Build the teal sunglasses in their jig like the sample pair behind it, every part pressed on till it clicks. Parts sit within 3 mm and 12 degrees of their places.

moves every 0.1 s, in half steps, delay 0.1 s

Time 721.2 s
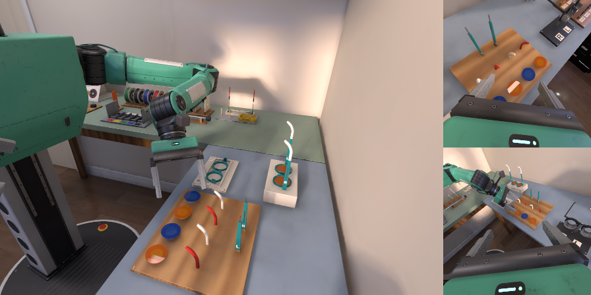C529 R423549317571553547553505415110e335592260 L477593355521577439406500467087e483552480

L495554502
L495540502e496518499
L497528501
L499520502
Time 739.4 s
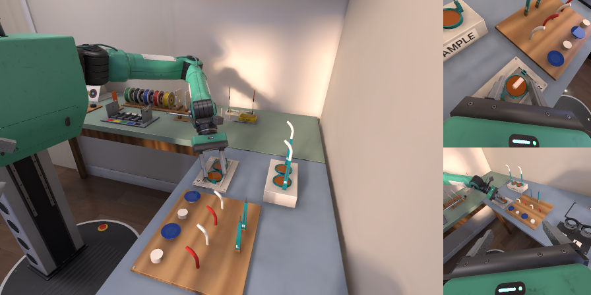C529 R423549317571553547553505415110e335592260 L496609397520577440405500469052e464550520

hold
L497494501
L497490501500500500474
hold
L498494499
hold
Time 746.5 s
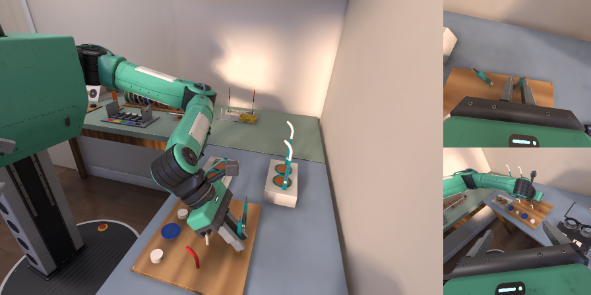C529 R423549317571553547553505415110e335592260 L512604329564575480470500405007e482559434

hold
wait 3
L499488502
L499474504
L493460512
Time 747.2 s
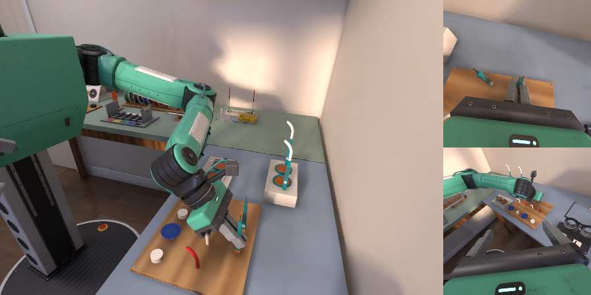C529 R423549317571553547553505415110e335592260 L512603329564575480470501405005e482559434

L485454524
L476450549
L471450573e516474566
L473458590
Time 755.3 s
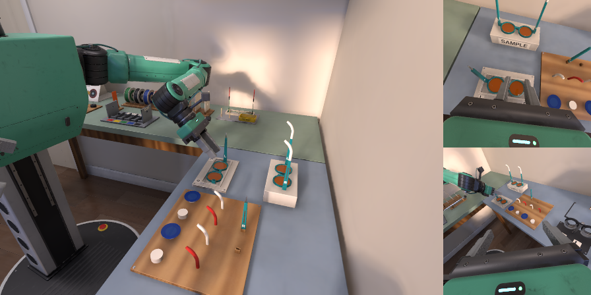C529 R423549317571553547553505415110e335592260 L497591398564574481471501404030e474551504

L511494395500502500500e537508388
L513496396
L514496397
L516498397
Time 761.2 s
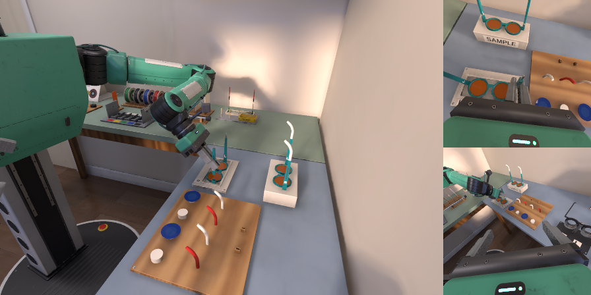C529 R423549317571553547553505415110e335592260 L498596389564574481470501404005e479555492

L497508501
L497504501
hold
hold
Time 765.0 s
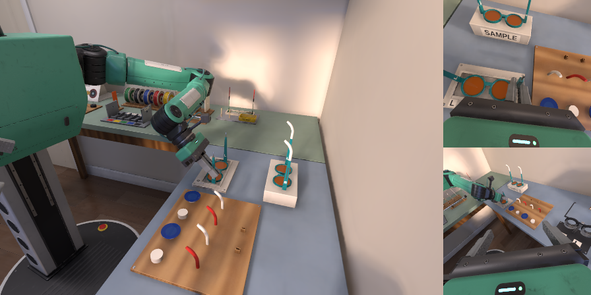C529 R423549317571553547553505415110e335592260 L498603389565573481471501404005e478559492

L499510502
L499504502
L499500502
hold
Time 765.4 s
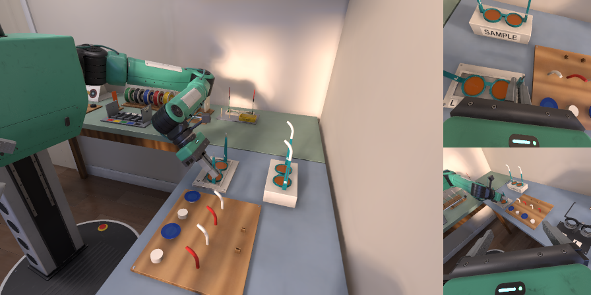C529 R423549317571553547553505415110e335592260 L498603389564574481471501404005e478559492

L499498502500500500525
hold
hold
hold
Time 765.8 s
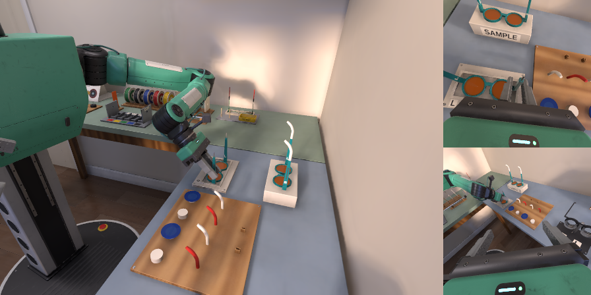C529 R423549317571553547553505415110e335592260 L498603389564574481471501404030e478558492

hold
hold
L490490505
L478478507
L466464507e505482498
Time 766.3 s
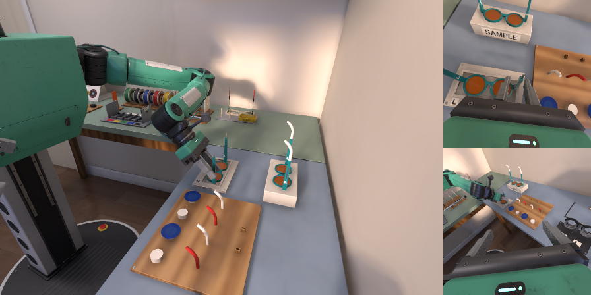C529 R423549317571553547553505415110e335592260 L496602390564574481471501404030e478558492

L456458505
L455462490
L462474469
L481484442501500503500
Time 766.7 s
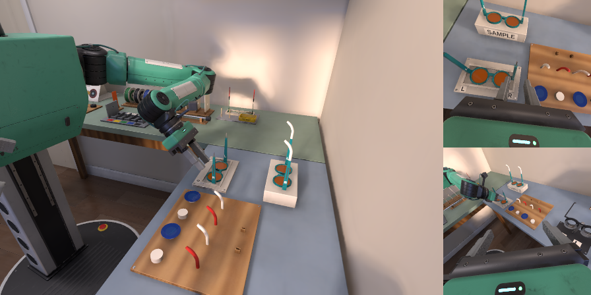C529 R423549317571553547553505415110e334592260 L488594389564574481470501404030e480555490

L499494423
L515504418
L524510428e510500431
L524516451e505502457
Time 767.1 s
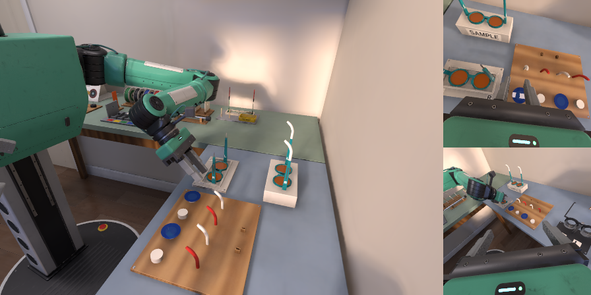C529 R423549317571553547553505415110e335592260 L489594373563575482471502404030e484557473

L521518472
L517518487
L512512496
L506508500
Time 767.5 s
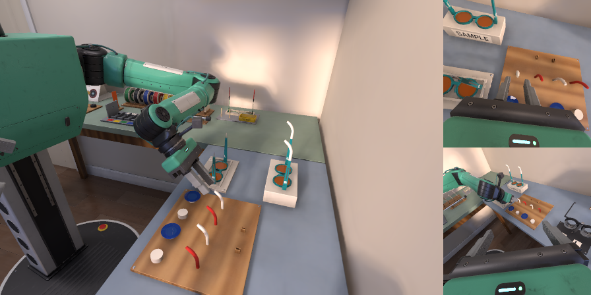C529 R423549317571553547553505415110e334592260 L493598366563575482471502404030e484558467

L504506499
hold
hold
L499498502
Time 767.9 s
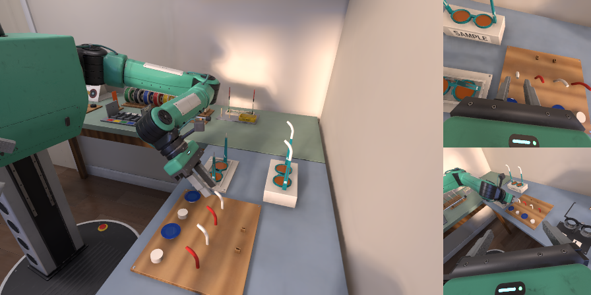C529 R423549317571553547553505415110e334592260 L494599366563575481470501404030e484558467

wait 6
L506508500
L513518498
L522528497
L527532495
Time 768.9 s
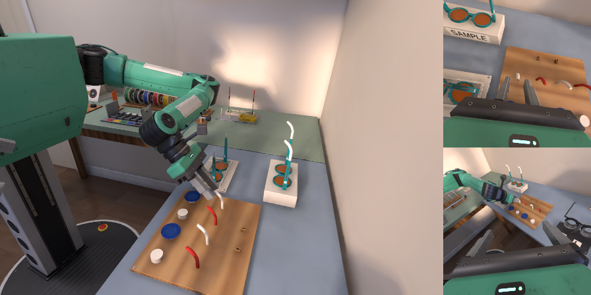C529 R423549317571553547553505415110e334592260 L497602365563575482470501404030e484559467

L524528494
L518522496
L511514498
L509510499
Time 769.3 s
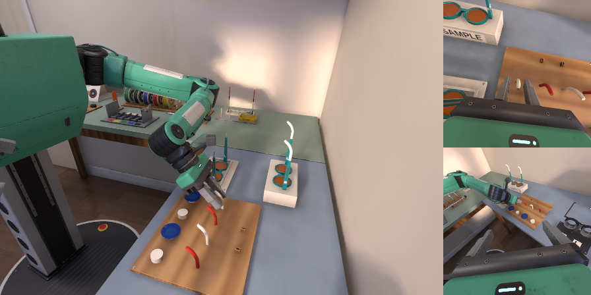C529 R423549317571553547553505415110e334592260 L502608364563575482471501404030e483562467

L504506499
L504504501
hold
L499500502
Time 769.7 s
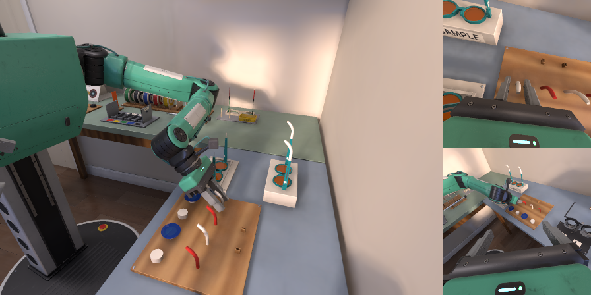C529 R423549317571553547553505415110e334592260 L503609364563575481470501404030e483563466

L499500502499500502470
hold
L499498502500500500500
hold
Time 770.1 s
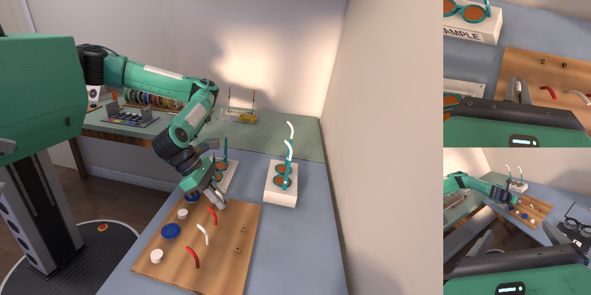C529 R423549317571553547553505415110e334592260 L503609363563576481470501405007e483563467

hold
hold
L499486504
L499474504
L499466504
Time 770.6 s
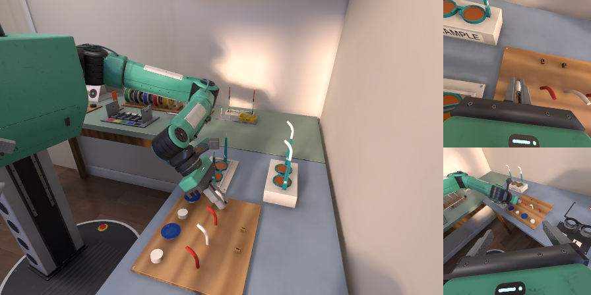C529 R423549317571553547553505415110e334592260 L503609363563576481470501405006e483563467

L498460506
L498448518e506468513
L500438534
L502432558
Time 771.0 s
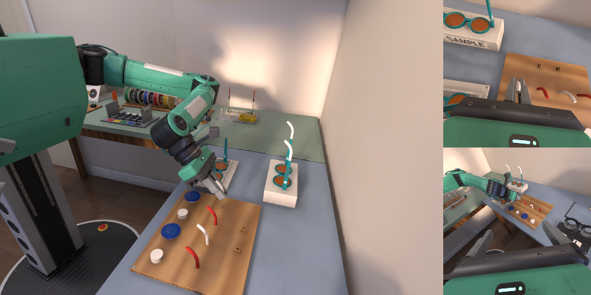C529 R423549317571553547553505415110e334592260 L503600365563575481470501404006e484558468

L503432578
L506438589
L505444596
L505452598
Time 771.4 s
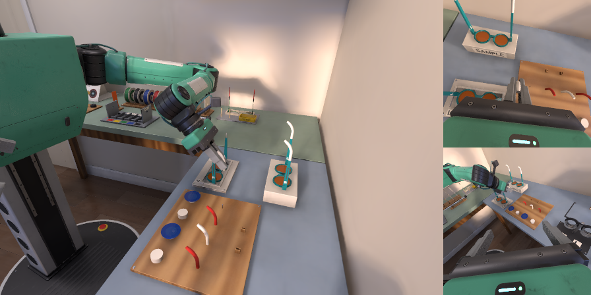C529 R423549317571553547553505415110e334592260 L504586380563575481470501405006e482551483

L504456599501498503500e466468598
L504460599
L504464599
L505474596
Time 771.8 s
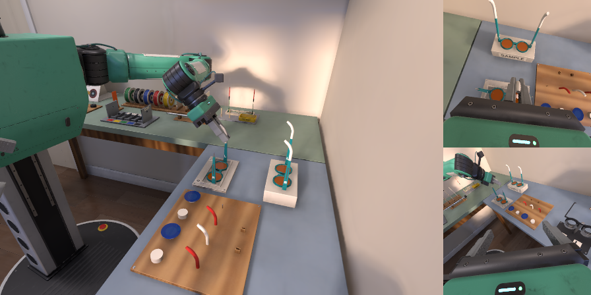C529 R423549317571553547553505415110e335592260 L505577401562576482471501404006e475544505

L504484587
L502500565
L500514540
L501518520
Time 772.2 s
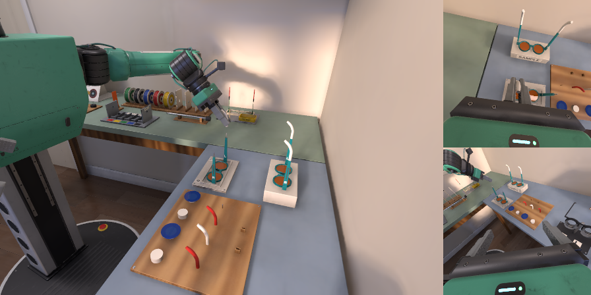C529 R423549317571553547553505415110e335592260 L506574419562576482471501404006e463542522

L500518506
L497514501
L497508501
hold
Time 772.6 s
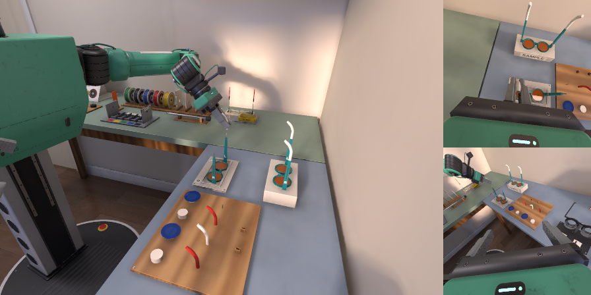C529 R423549317571553547553505415110e335592260 L506578422562576482471501404006e461543525

hold
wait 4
L498500499
L497502497
L496504499
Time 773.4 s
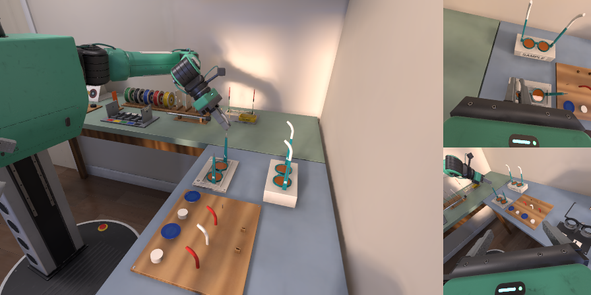C529 R423549317571553547553505415110e335592260 L506579422562576482471501404006e461543525

L496506499
L497508501
L497510501
L499510502
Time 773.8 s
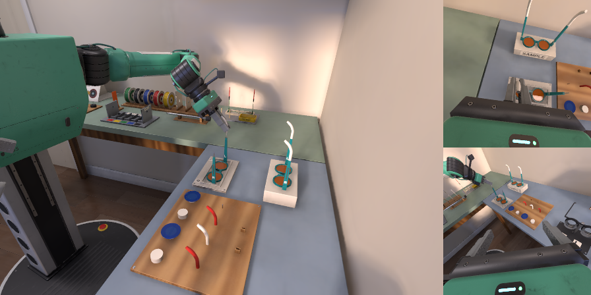C529 R423549317571553547553505415110e335592260 L506581422562576482471501404006e461544524

L498508499e502496501
L498506499
hold
hold
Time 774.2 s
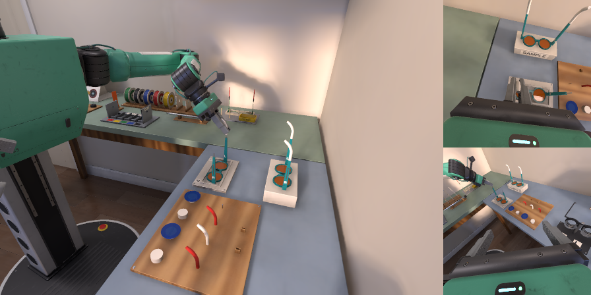C529 R423549317571553547553505415110e335592259 L506582422562576482471501404006e461544525

hold
L497504501
L497510501
L499514502
L499514502
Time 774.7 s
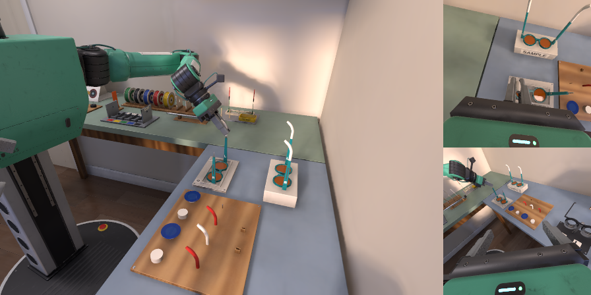C529 R423549317571553547553505415110e335592259 L506584422562576482471501404006e461544525

L497514501
L498516499
L500516500
L497514501
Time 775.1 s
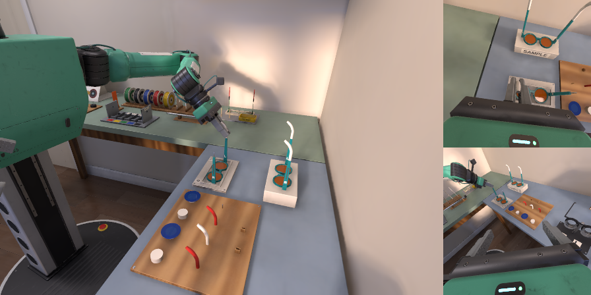C529 R423549317571553547553505415110e335592260 L506585422563576482471501404006e460545525

hold
hold
L500510500
L500506500
L497502501
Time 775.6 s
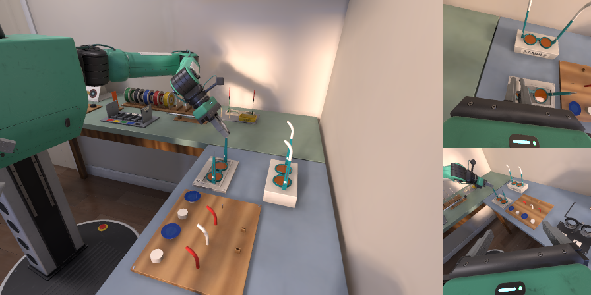C529 R423549317571553547553505415110e335592260 L506585422563575482471501404006e460545525

L497500501
hold
L498498499500500500524
hold
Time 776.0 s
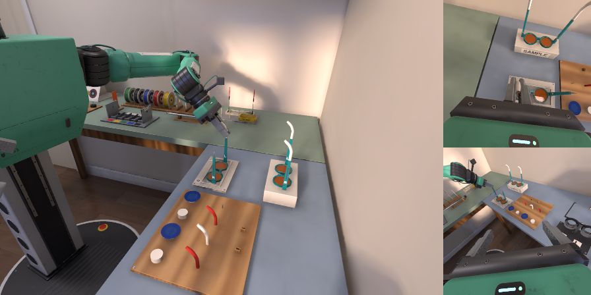C529 R423549317571553547553505415110e335592259 L506585422562576482471501404006e460545525

hold
hold
hold
hold
L499486502
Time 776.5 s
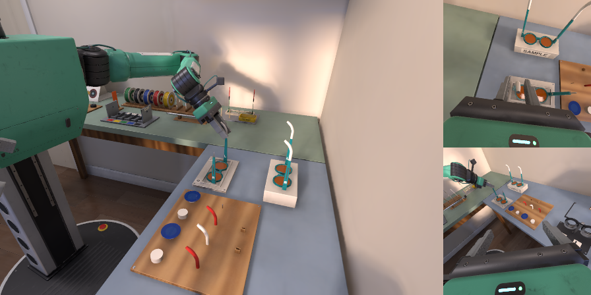C529 R423549317571553547553505415110e335592259 L506585422562576482471501404030e461545525

L499472502
L499458497
L502454488
L508464467
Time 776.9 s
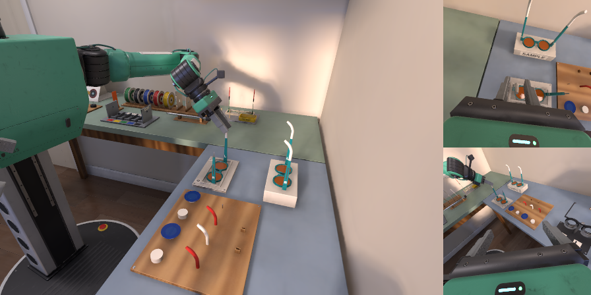C529 R423549317571553547553505415110e335592259 L506579421562576482471501404030e461544524

L512480443
L507494417e559500421
L498506401
L489512396
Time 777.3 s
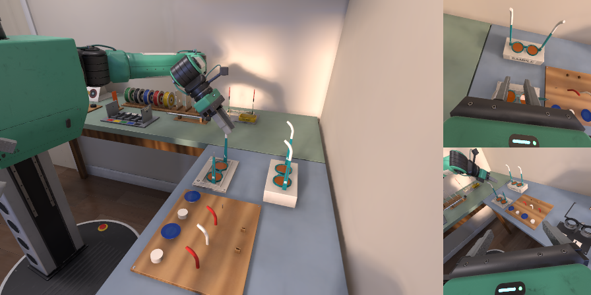C529 R423549317571553547553505415110e336592259 L508576407562576482471501404030e470543513

L480518397
L473522400
L468522401e534512395
L466522402
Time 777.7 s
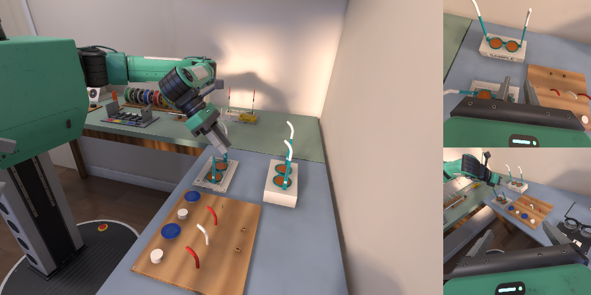C529 R423549317571553547553505415110e336592259 L504580385562576482471501404030e481546490

L463524403498502499500
L458528406
L457526408
L455528409e500518396
